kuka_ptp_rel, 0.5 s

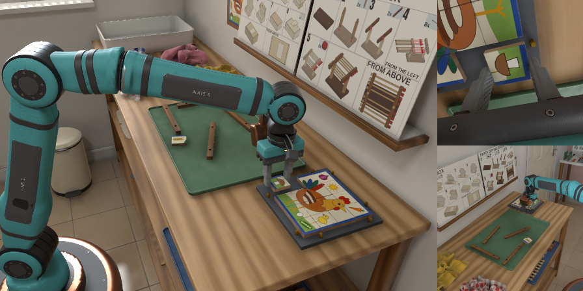R joints 37 14 89 0 77 -111, 650 -438 48, 0 0 -100, -96 27 -1, 48. Camera 69 -945 646, 51 67 -55, 80 -61 0

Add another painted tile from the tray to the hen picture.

PTP_REL {A1 0.18, A2 0.32, A3 1.07, A4 0.03, A5 -1.31, A6 0.36}
GRIP(45.5)
